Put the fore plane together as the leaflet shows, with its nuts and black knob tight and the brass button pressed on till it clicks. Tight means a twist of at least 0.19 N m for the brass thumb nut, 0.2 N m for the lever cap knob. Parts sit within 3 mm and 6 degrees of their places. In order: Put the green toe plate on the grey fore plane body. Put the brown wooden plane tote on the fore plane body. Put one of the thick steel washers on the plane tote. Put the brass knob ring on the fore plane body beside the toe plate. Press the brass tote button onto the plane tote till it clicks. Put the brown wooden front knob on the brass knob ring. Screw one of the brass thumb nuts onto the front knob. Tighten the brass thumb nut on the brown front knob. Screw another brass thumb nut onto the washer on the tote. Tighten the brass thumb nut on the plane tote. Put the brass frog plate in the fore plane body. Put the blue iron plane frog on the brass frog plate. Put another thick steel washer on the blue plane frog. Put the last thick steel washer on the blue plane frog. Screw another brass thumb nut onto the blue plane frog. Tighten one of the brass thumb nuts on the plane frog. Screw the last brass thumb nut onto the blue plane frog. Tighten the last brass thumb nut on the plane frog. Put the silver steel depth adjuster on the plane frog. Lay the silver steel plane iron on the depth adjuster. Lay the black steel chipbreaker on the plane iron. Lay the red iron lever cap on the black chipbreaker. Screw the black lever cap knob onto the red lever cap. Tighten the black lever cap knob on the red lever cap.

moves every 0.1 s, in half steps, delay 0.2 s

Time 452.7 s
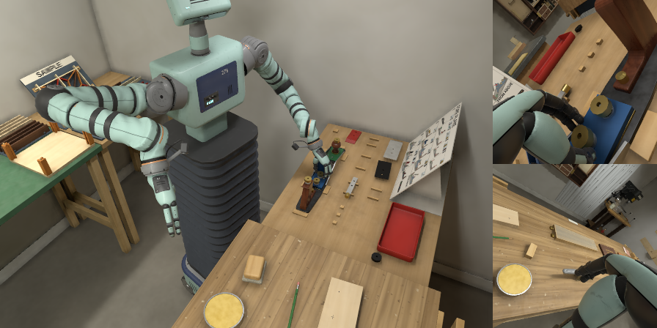C539 R449663404501600500528500404081t513490603i518589604m503590605e374612458 L569758547499600499415499552031t512483604i520439606m506439605e528705632

L498498499502430499500i500506499m500505500
L498498499503468497500t500495500i500506500m500505500
L501500502501520496500t500494500i500501500m499500500e526488526
L501500502501570498500t500499500i500501500m500501500
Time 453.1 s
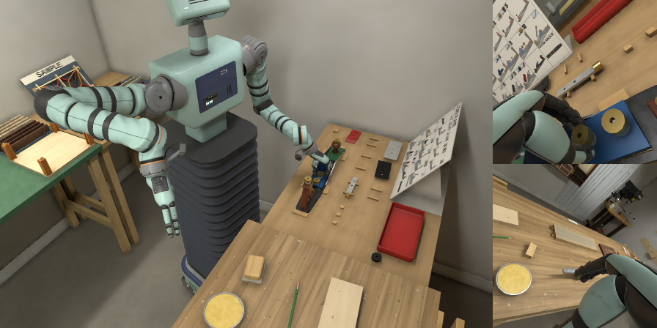C539 R448664404501600500528500404081t513490603i518589604m503590605e374612458 L568758547500600499401500514023t513479605i520444606m506443605e511715617

L501498504500596500500t500492498i500503499m500504499
L501498504499604502500t501486496i499507498m500507498
L499498502499604502500t500481494i499509497m500508497e638392549
L500496500499602502500t500485495i499508497
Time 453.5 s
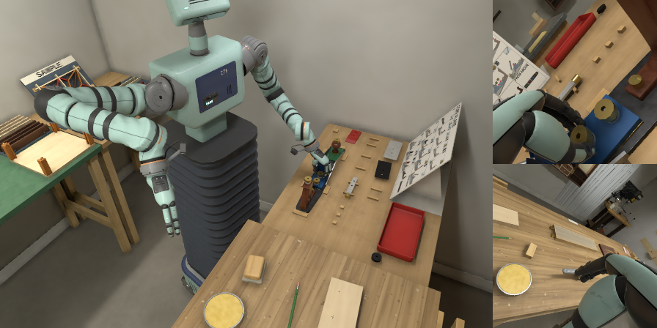C539 R449663405501600500528500404081t513490603i518589604m503590605e374612458 L568758547501600500436500577019t514477605i520446605m505445605e532702634

L503496503499568502500t500494498i500503499m500503499
L505496504t501501500i500498500m500499500
L500496500499474502500t499502500i500498500m500498500
L500496500499430502500t499502500i500497500m500497500
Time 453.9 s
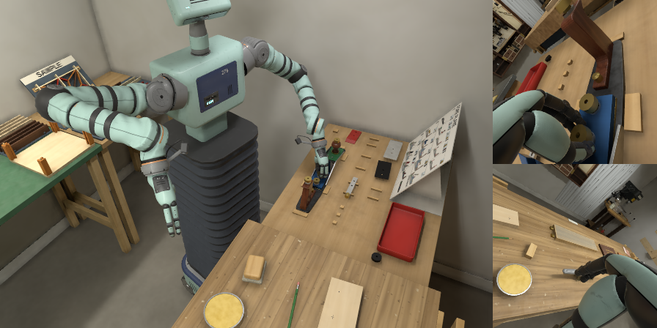C539 R449664404500600500528500404081t513490603i518589604m503590605e374612458 L569758547500600500468500595021t516479605i521445605m506445605e551686636

L501496502498408499500t499502500i500497500m500497500
L501496504499400498500t498498500i499500500m500501500
L499498502501398498500t498498500i499504500m500505500
L500498500501400498500t499498500
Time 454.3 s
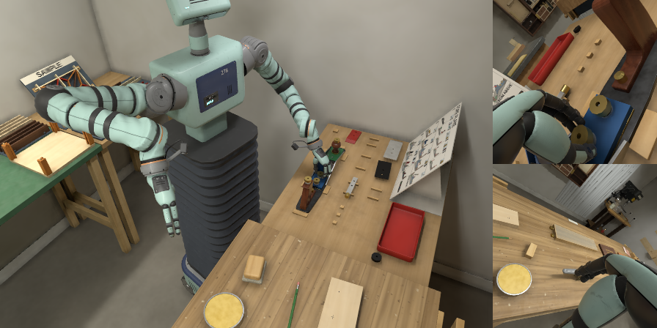C539 R449663405501600500528500404081t513490603i518589604m503590605e374612458 L569758547499600499421500561025t514480605i520443605m506442605e529704632

L500498500502428499500i500504500m500505500e420546423
L498498499502468499500t501494498i500501499m500501499
L499498502501520498500t501487497i499504499m499505498
L499498504500570500500t502482495i499507498m499508496
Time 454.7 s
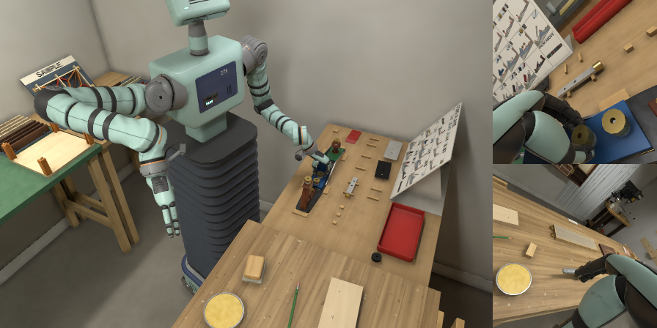C539 R449664404501600500528500404081t513490603i518589604m503590605e374612458 L569758547500600500401500514021t513479605i520446605m506445606e512715618

L501498504500596500500t501482495i499507498m499509496e614428588
L501498502498602499500i499508498m500510496
L499498502499604502500t498483495
L500498500499602502500t498485496i499507498m500508497
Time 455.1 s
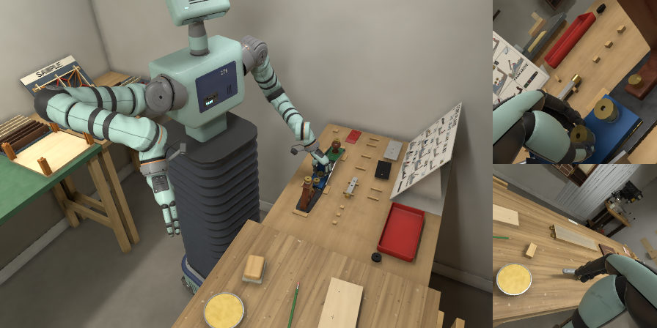C539 R449663405501600500528500404081t513490603i518589604m503590605e374612458 L568758547501600500436501577018t515476604i520446605m505445605e533701634

L503496503499568502500t500493498i500503499m500504498
Lt502500500i500499500m499500500
L502498501499476502500t500501500i500499500m500499500
L500498500499430502500t500502500i499498500m500498500
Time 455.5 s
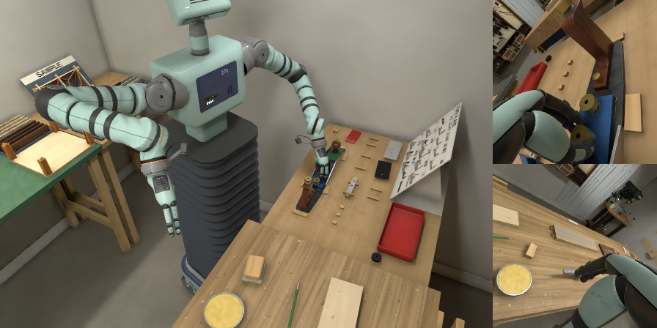C539 R449664404500600500528500404081t513490603i518589604m503590605e374612458 L568758547500600500471500596019t515477604i520446605m505445605e551686636

L499496502498406499500t500501500i500497500m500497500
L501496504499400498500t498498500i500501500m501500500
L501498502501400498500t498493498i500503499m500503499
L500498500502400499500t499486497i499507499m500507498e383574407
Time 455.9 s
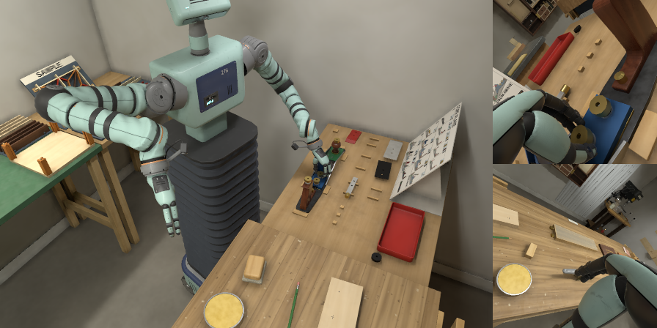C539 R449663405501600500528500404081t513490603i518589604m503590605e374612458 L569758547499600499415500553023t514480605i520444605m505443605e529704632

L498498499502428499500t501480494i499509497m499509497
L500498500501468498500
L502498501501520498500t503483495i498509497
L501498502501570498500t503486496i498507498m500507497
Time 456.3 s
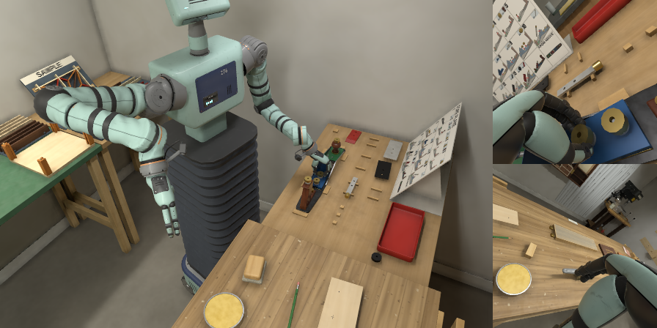C539 R448664404501600500528500404081t513490603i518589604m503590605e374612458 L568758547499600499401500516018t511477604i521446605m505445605e512715618

L501498502501596498500i499506499m500506498e616428589
L500498500500602500500t502485495i499507498
L500498500499604502500t501483495i499509498m500507498
L498498499499602504500t501485496i499508498
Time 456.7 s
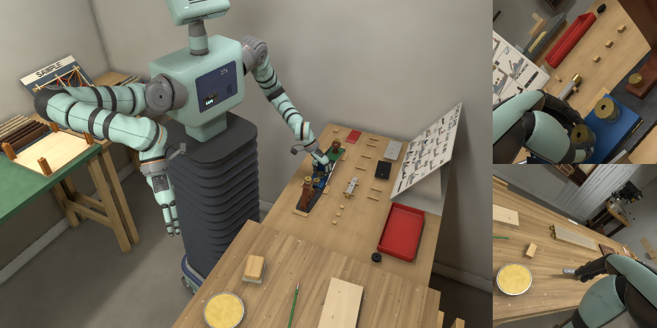C539 R449663405501600500528500404081t513490603i518589604m503590605e374612458 L568758547501600500428501570019t514477604i520446605m505445605e533701634

L502496501499570502500t500493499i499503499m500503499
L503496503499524502500t501500500i500499500m500500499
L500498500499474502500t499501500i500498500m500499500
L498498499499430502500t499501500i500498500m500498500
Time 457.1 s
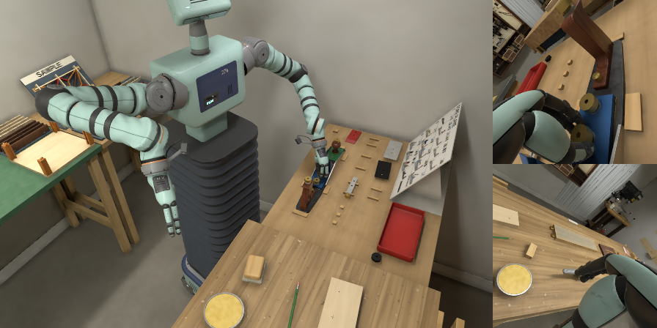C539 R449664404500600500528500404081t513490603i518589604m503590605e374612458 L568758547500600500471500596020t515478605i520445605m504445605e551685636

L499496502498406499500t500501500i500497500m500497500
L503496505499400498500t499499500i500501500m501499500
L501498502501400498500i500505500
L500498500501400498500m501499501
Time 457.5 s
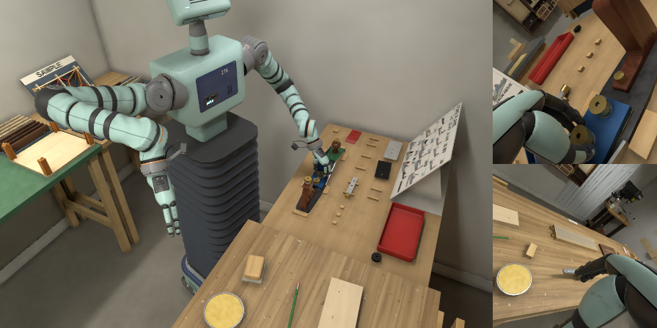C539 R449663405501600500528500404081t513490603i518589604m503590605e374612458 L569758547499600499415500553024t513480605i520444605m505443605e529704632

L498498499502428499500t500497500i499501500e418548423
L498498499502468499500t501490498i499503499m500503499
L501498502501520498500t501485496i498507498m500507498
L501498502501570498500t501485496e581456575
